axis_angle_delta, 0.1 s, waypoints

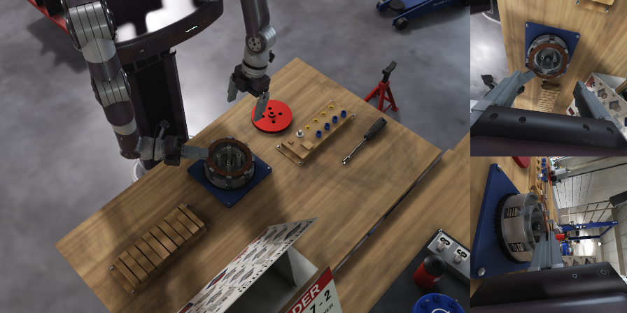R 395 -58 947, 57 81 -17, 10 13 99, 2. L 425 74 1110, 5 -27 -96, 98 19 0, 94. Base. Camera 1175 -439 2173, -48 30 -82, 56 83 -2

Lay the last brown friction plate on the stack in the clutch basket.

right position: -0.1 -0.1 -0.7; rotation: 0.01 -0.23 0.97 0.2; gripper: 0.0
left position: 0.0 -0.1 0.0; rotation: -0.16 0.99 -0.05 0.1
